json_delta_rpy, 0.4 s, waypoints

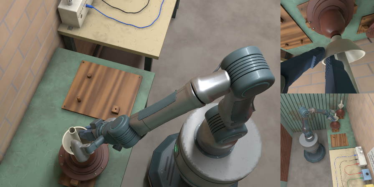R 516 172 973, 63 -8 -77, 48 82 30, 9. Camera 270 490 2063, 8 -43 -90, -97 -24 3

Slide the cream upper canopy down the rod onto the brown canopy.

{"arm": {"position": {"x": 0.1, "y": 0.3, "z": -5.5}, "grip": 0.00}}
